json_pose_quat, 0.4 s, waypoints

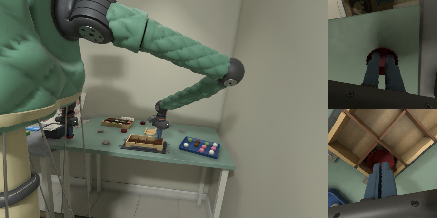R 585 -391 56, 0 0 -100, 47 88 0, 2. L 428 158 43, 0 1 -100, 26 97 1, 11. Base. Camera -492 -586 541, 95 16 -26, 19 -98 9
{"right": {"position": [0.585, -0.391, 0.056], "rotation": [0.001, -0.245, -0.970, 0.002], "gripper": 0.002}, "left": {"position": [0.428, 0.158, 0.043], "rotation": [0.000, 0.132, 0.991, 0.004], "gripper": 0.011}, "base": [0.000, 0.000, 0.000]}

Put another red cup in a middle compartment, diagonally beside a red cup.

{"right": {"position": [0.666, -0.338, 0.067], "rotation": [0.003, -0.246, -0.969, 0.001], "gripper": 0.006}, "left": {"position": [0.443, 0.086, 0.073], "rotation": [-0.001, 0.131, 0.991, 0.004], "gripper": 0.012}}
